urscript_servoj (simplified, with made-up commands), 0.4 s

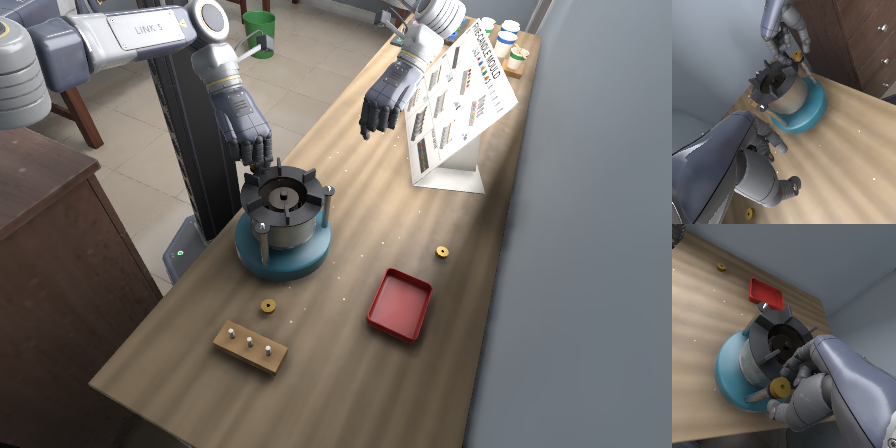R joints 15 93 -100 128 51 -93 110, 342 -15 171, 0 0 -100, 100 10 0, 19, tips 15 23 124, 15 71 125, 7 44 74, -10 41 66, -21 39 59. L joints 79 78 -83 108 108 -75 -48, 385 235 192, 0 0 -100, -26 97 0, 21, tips 15 -22 124, 15 -72 125, 6 -44 74, -10 -40 66, -21 -39 59. Torso joints 588. Base. Camera 847 -221 649, -48 41 -77, 55 83 10
right: servoj([0.2636, 1.6176, -1.7437, 2.2413, 0.8870, -1.6189, 1.9197])
right: rq_move(204)
right: set_thumb([0.015, 0.023, 0.124])
right: set_index([0.015, 0.071, 0.125])
right: set_middle([0.007, 0.044, 0.074])
right: set_ring([-0.010, 0.041, 0.066])
right: set_little([-0.021, 0.039, 0.059])
left: servoj([1.3792, 1.3693, -1.4546, 1.8910, 1.8866, -1.3006, -0.8463])
left: rq_move(200)
left: set_thumb([0.015, -0.022, 0.124])
left: set_index([0.015, -0.072, 0.125])
left: set_middle([0.006, -0.044, 0.074])
left: set_ring([-0.010, -0.040, 0.066])
left: set_little([-0.021, -0.039, 0.059])
set_torso([0.588])
set_base([0.000, 0.000, 0.0000])

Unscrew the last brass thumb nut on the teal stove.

right: servoj([0.2033, 1.6145, -1.7412, 2.2138, 0.9189, -1.6993, 2.0180])
right: set_ring([-0.010, 0.040, 0.065])
right: set_little([-0.021, 0.039, 0.060])
left: servoj([1.3795, 1.3691, -1.4538, 1.8908, 1.8876, -1.3010, -0.8467])
left: rq_move(201)
left: set_index([0.015, -0.071, 0.125])
